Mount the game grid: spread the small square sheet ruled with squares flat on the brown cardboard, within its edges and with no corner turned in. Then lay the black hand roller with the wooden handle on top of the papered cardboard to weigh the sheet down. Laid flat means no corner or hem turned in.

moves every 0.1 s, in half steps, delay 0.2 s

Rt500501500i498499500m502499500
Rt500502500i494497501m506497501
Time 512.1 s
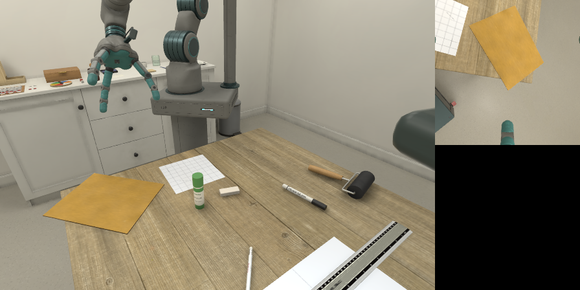C529 R429553427511575435405489472184t500394679i591553679m409553679e477449547

Ri491495502m509495502
Ri491495502m509495502
Ri491495502m509495502
Ri492495501m508495501
Ri493496500m507496500
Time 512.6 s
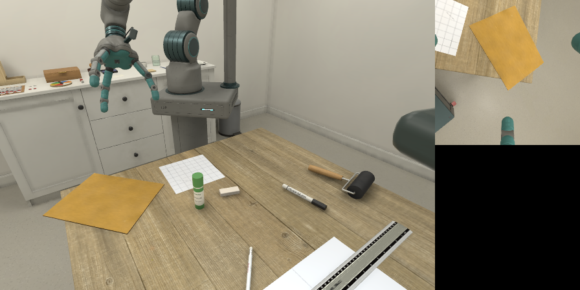C529 R428553427511575435405489472175t500397679i581547681m419547681e477449547

Ri494496500m506496500
Ri494496499m506496499
Ri494496499m506496499
Ri494496499m506496499
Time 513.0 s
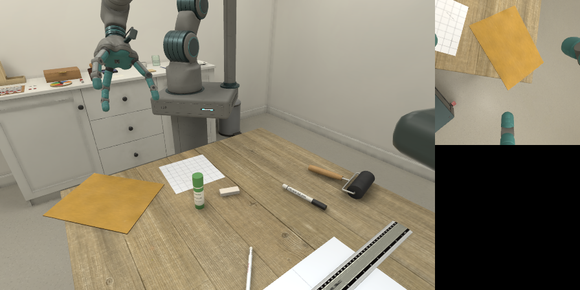C529 R428553426511575435405489472161t500397679i572542682m428542682e477449547

Ri494496499m506496499
Ri494497498m506497498
Ri495498499m505498499
R512508494506500502500t500499500i497499499m503499499
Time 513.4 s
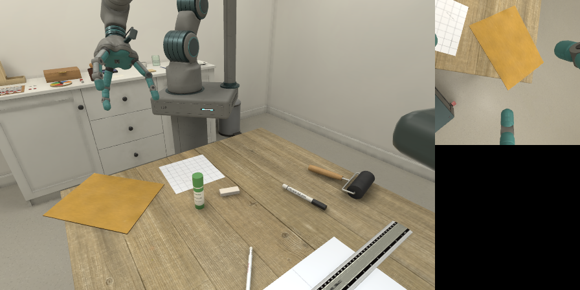C529 R428553427511575435405489472148t500397679i564537680m436537680e477449547

R533524488517500508500
R545532482524500511500t500498500
R545530479524500514500
R545528479524498514500t500498500
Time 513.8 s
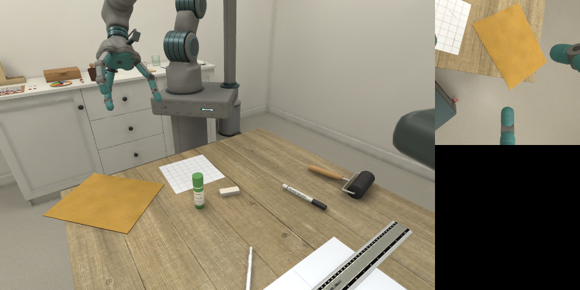C529 R433557425508581442405488470143t500395679i560535679m440535679e471448547

R556536475523496513500
R566548471521496512500
R573556469517494508500
R572560470516492502500
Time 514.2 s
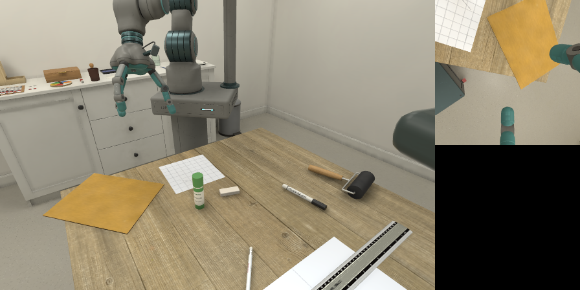C529 R444565420500591458408484466144t500393679i560535679m440535679e464445537

R568560472521490499500
R562558473527490498500t500501500
R550554476531492496500
R541552481534496499500
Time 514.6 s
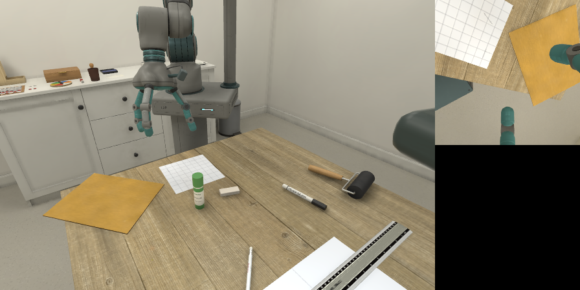C529 R460578414499596473410487457144t500393679i560535679m440535679e465445516

R531550484530496501500
R523548487524496502500
R513530493514498498500
R504510498504500498500
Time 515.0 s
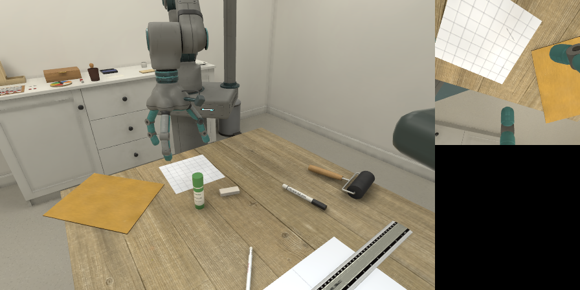C529 R468590411499600496412497452144t500394679i560535679m440535679e470451494

hold
hold
R500498500
hold
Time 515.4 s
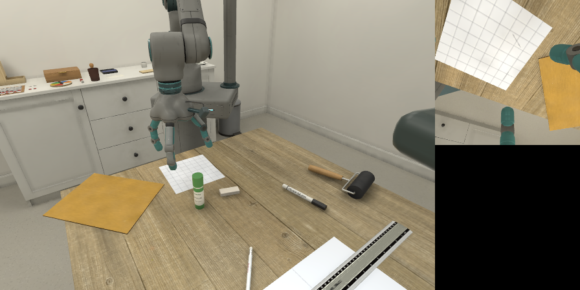C529 R469592411499600500412499452144t500394679i560535679m440535679e471452492

R500498500
R500498500
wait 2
R500524500
R500550500
R500566500
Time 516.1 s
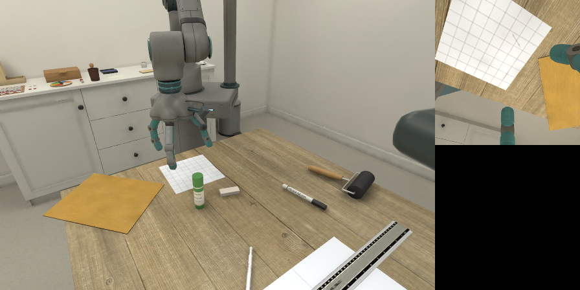C529 R469592411500600499412499452144t500394679i560535679m440535679e471452491

R500566500
R500556503
R500538500
R500520500
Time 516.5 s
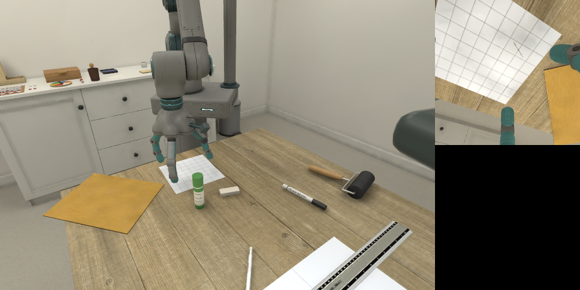C529 R469606411499600500412500452144t500394679i560535679m440535679e473457482

hold
hold
Rt500507500
Rt500510501
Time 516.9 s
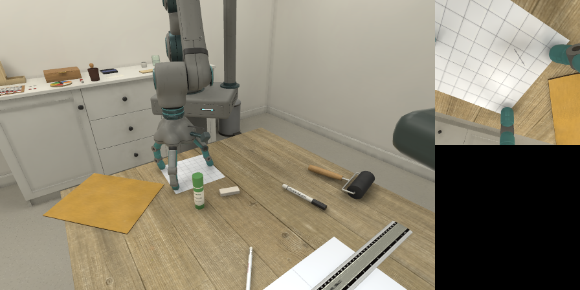C529 R469609411499600499412499452144t500394679i560535679m439535679e473458481

Rt500512502
Rt500514502
Rt500517502
Rt500520502
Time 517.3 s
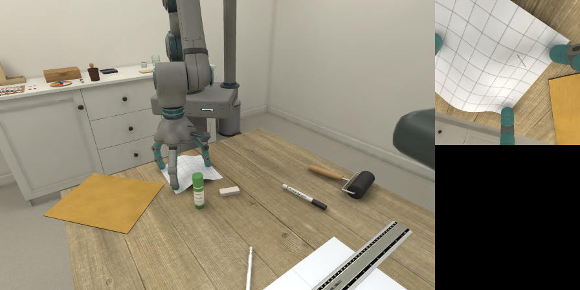C529 R469609411499600500412499452136t500406680i560535679m439535679e473458481

Rt500522501
Rt500522500
Rt500517498
Rt500510496
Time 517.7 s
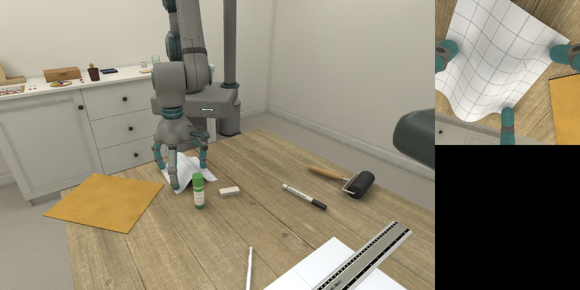C529 R469609411501600500412501452122t500427681i560535679m439535679e473458481

Rt500501497
Rt500495499
Rt500509501
Rt500518502
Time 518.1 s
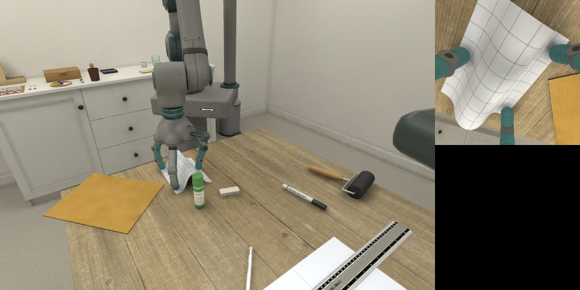C529 R469609411499600500412499452117t500434678i560534679m439535678e473458481

Rt500519501
Rt500518501
Rt500518500
Rt500518500
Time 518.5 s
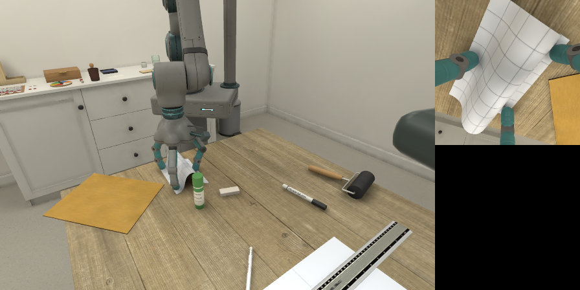C529 R469609411500600500412500452105t500452680i560535679m440535679e473458481

Rt500519498
Rt500518496
Rt500509496
Rt500493500
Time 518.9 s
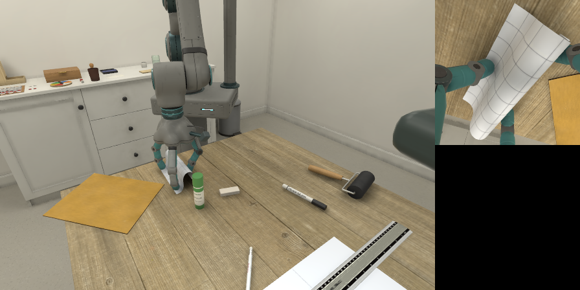C529 R469609411500600500412500452089t500476678i560534679m440534679e473458481

Rt500486502
Rt500488502
Rt500494501
Rt500494501
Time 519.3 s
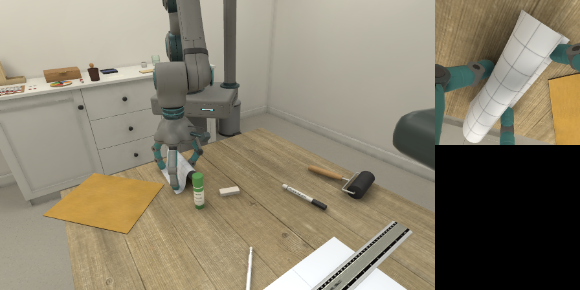C529 R469609411499600499412499452095t500467678i560534679m440534678e473458481

R499498502t500493502
R499492502t500492503
R500490500t500494503
Rt500502500
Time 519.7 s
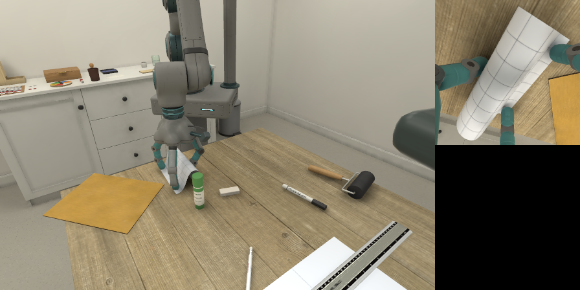C529 R469609411499600500412499452100t500460680i560535679m440535679e473458482

Rt500505498
Rt500505498
Rt500510499
Rt500511503
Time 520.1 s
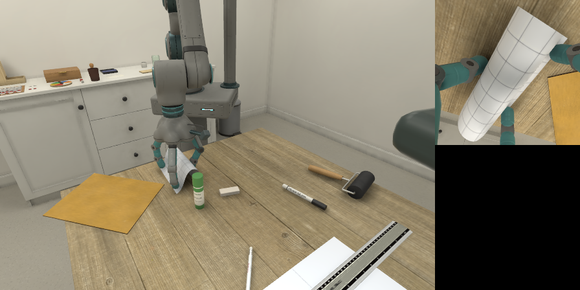C529 R469608411499600500412499452098t500462679i560535679m440535679e473457482

Rt500511503
Rt500513500
Rt500515497
hold
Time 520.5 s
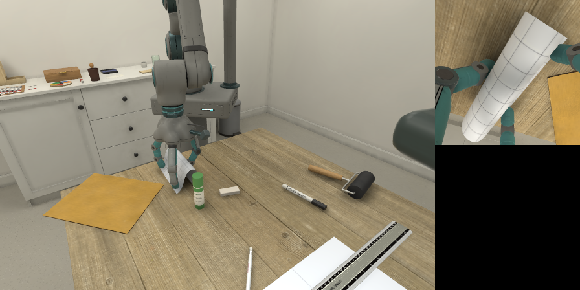C529 R469608411499600500412499452089t500476682i560535679m440535679e473457482

hold
hold
Rt500501500
hold
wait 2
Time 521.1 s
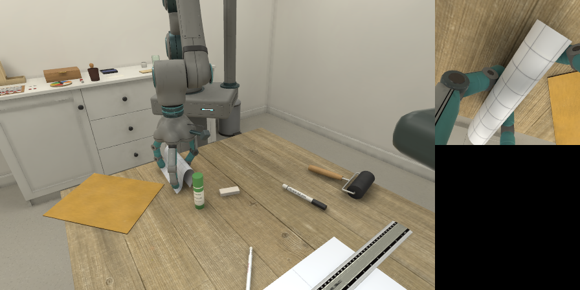C529 R469608411499600500412499452081t500488679i560535679m440535679e473457482

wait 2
R499502502
hold
R500500500
hold
R500498500
R497486500
R492468497
R481446492497504500500
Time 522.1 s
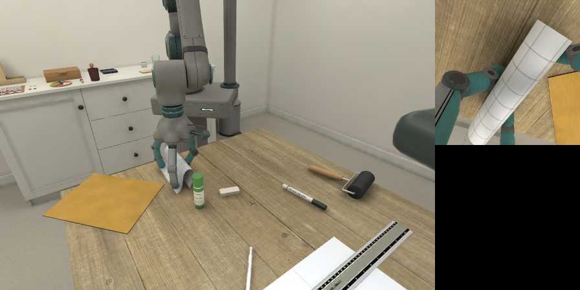C529 R469608411499600500412499452081t500488679i560535679m440535679e472457483

R467432487494506501500
R455436482486512499500
R448450482477518500500
R447466483470520502500
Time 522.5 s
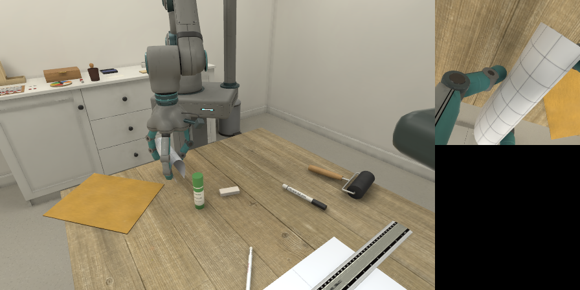C529 R464596408500600496411498455081t500488679i560535679m440535679e469452491

R450478483469520501500
R444486481472524500500
R436488477474528500500
R430494472483530499500
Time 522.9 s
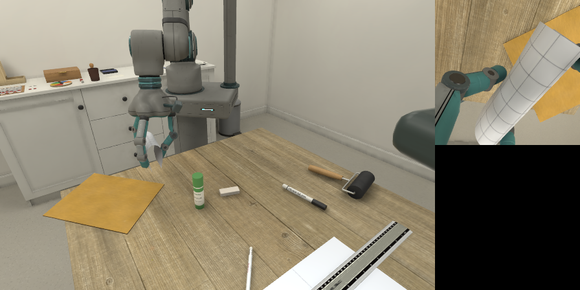C529 R452589404498597475405490471081t500488679i560535679m440535679e465449501

R422498469491534495500
R421502468499534494500
R424504467509532495500
R434506470519528492500
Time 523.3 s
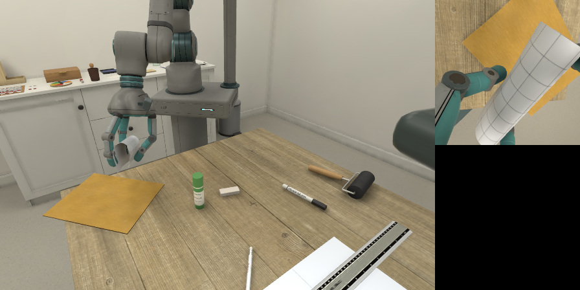C529 R436588397493594466400491495081t500488679i560535679m440535679e462451497

R443508472526524490500
R446514475529522490500
R447520476530520491500
R453530478526516493500
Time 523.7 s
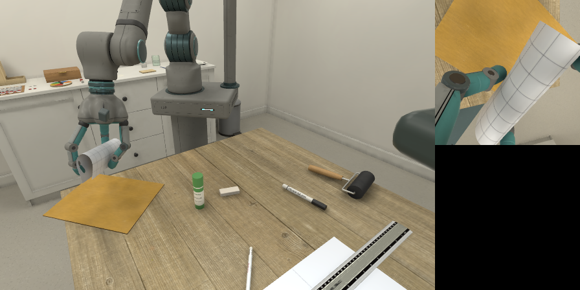C529 R422590391495598482401497515081t500488679i560535679m440535679e456457481

R461540482518514494500
R476530489510510497500
R491512495
hold
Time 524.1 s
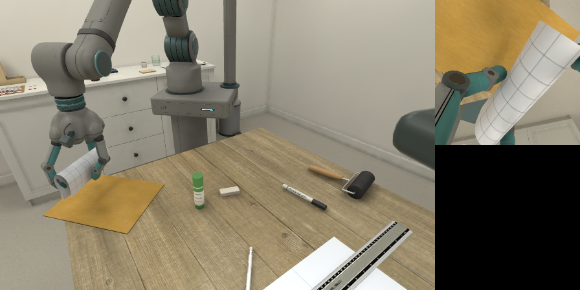C529 R413597388500600500404500527081t500488679i560535679m440535679e450467468

hold
R500514500
R500532500
R499542502
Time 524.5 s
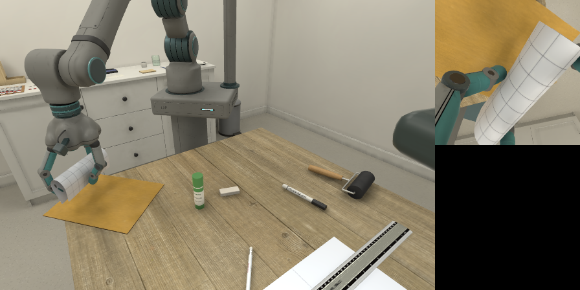C529 R412598387499600500404499527081t500488679i560535679m440535679e450467467

R498540499
R500534500
R500526500
R500512500
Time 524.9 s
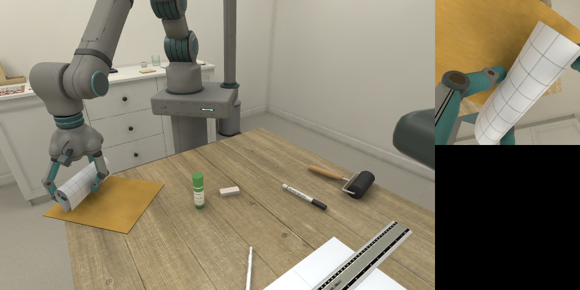C529 R412606387499600500404499527081t500488679i560535679m440535679e449471464

hold
hold
Rt500499500
R499502502t500489499
hold
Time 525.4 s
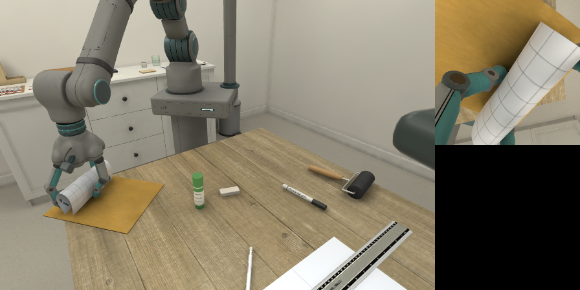C529 R412609387499600500404499527081t500488679i560535679m440535679e449472463

Rt500489498
Rt500490497
Rt500485500m499501500
Rt500480503m499501501
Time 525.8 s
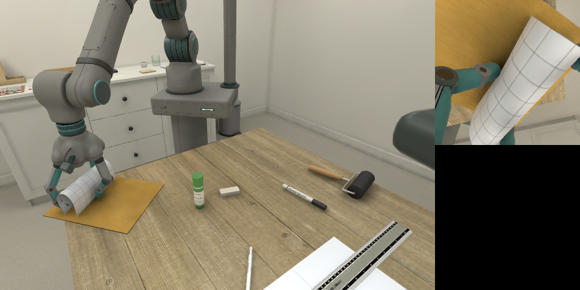C529 R412609387499600500404499527089t500476677i560535679m440535679e449472463

Rt500477503i501500500m498501501
Rt500480501
Rt500478499m498501500
Rt500478499m499501500
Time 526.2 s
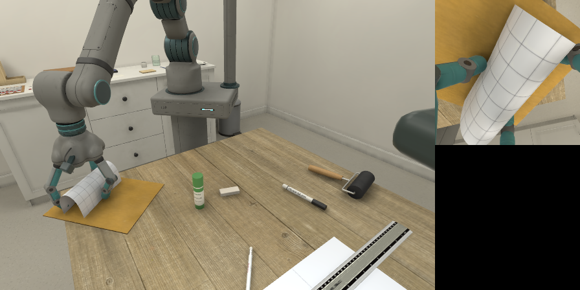C529 R412609387499600500404499527105t500452679i560535679m439535679e449472463

Rt500493500
Rt500506501m500501499
Rt500511501
Rt500486500
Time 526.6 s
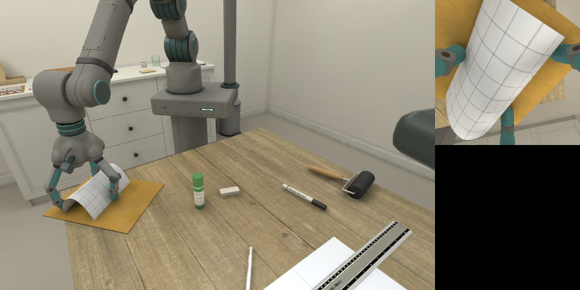C529 R412609387499600500404499527119t500433678i561535679m439535679e449472463

Rt500479500i499500500m501499500
Rt500471497
Rt500480497
Rt500491500m501498501
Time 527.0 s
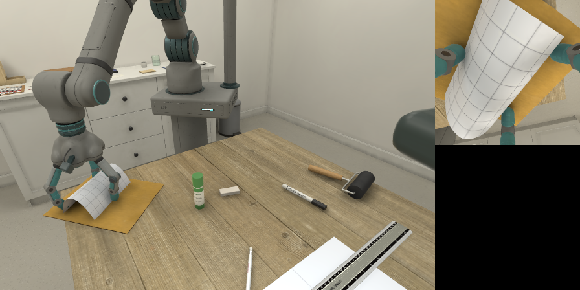C529 R412609387499600500404499527127t500421679i561535679m439536678e449472463

Rt500499503
Rt500500503i499500501
Rt500496501m501498501
Rt500493500
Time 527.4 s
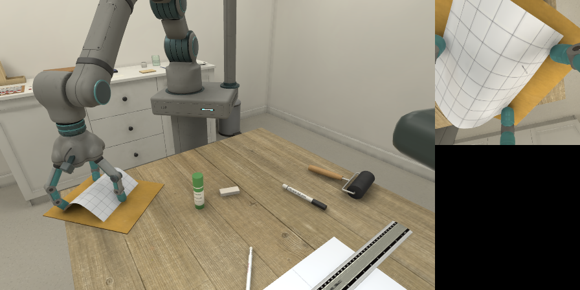C529 R412609387499600500404499527135t500407679i560535679m440535679e449472463

Rt500492499i501500499
Rt500494499m501499500
Rm500499499
Rm500500498
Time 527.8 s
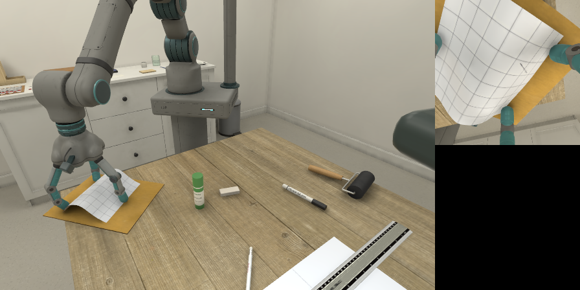C529 R412609387499600500404499527140t500399679i560535679m440534680e449472463

Rt500498501
Rt500486494m499501499
Rt500485493m499501500
Rt500485493m500501501
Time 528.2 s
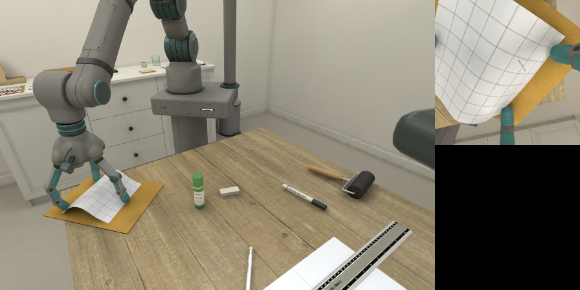C529 R412609387499600500404499527143t500395679i561535678m440534678e449472463

hold
Rt500494497
Rt500494496m500500501
Rt500496498m500500502
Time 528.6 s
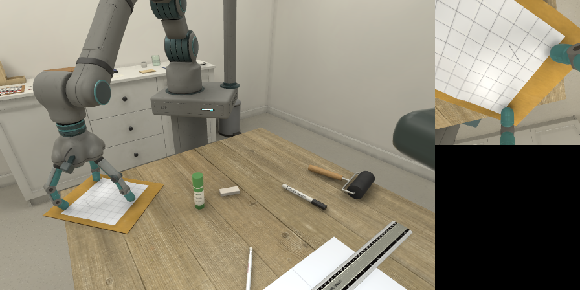C529 R412609387499600500404499527155t500378671i561535678m440535678e449472463

Rt500498499
hold
Rm501501500
Rt500501500m501501499
